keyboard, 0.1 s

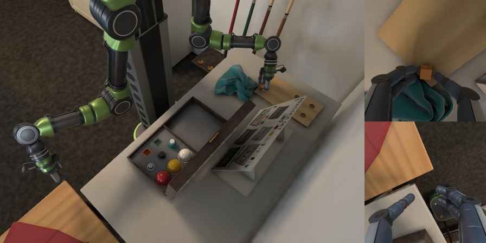R -527 988 343, 0 100 0, -47 0 88, 42, tips 0 -30 145, 12 29 146, -12 29 146. L 402 1080 847, 0 100 1, -1 1 -100, 34, tips 0 25 145, 12 -26 146, -12 -25 146. Base. Camera 1120, -2 86 50, 100 3 0

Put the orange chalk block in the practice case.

L> x3 thumb 0 -4 -1 index 0 1 -1 middle 0 2 -1
